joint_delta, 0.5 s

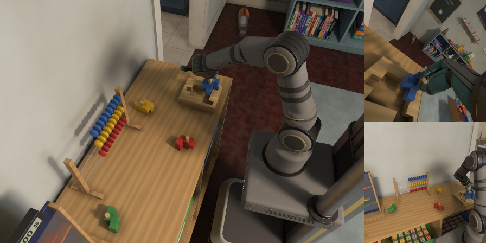R joints 17 19 -8 114 -51 54 117, 374 -271 92, -1 -8 -100, -30 -95 8, 5, tips 13 30 104, 20 48 105, 5 47 105. Torso joints 455. Base. Camera 280 563 897, 15 -59 -79, -97 -25 0

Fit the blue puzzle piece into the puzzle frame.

R498512498505494489515495t501505498i499497499m501497499 B500500500
